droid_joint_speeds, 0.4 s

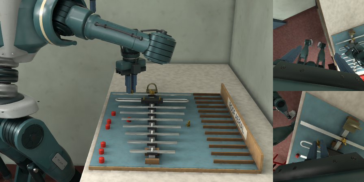R joints 48 70 -66 129 -110 86 -13, 329 -277 70, 0 0 -100, 93 -36 0, 12. L joints 110 14 -81 101 -68 99 -90, 352 -10 337, 0 0 -100, 0 -100 0, 110. Torso joints 386. Base. Camera -775 -1076 564, 77 54 -34, 57 -82 0

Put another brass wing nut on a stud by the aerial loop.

[0.10, 0.15, 0.04, 0.03, 0.16, 0.02, -1.41, 1.00, 0.00, 0.00, 0.00, 0.00, 0.00, 0.00, 0.00, 0.00, 0.000, 0.000, 0.000, 0.000]
